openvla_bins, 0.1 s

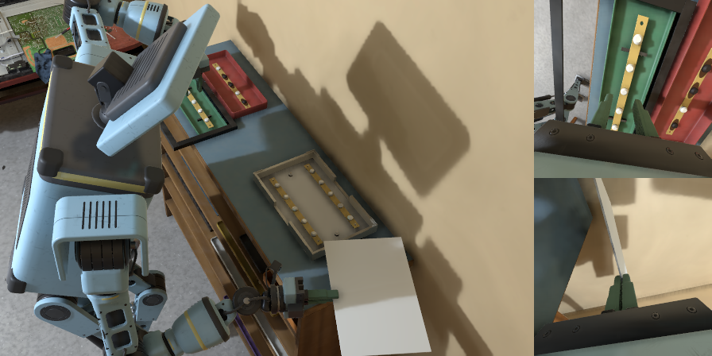R 160 283 1500, 100 -5 4, -1 -68 -74, 2. L -240 -285 2011, -1 67 74, 88 -34 33, 36. Camera 1364, 2 -68 -74

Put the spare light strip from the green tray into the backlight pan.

128 128 128 128 128 128 0 128 133 134 128 128 128 83
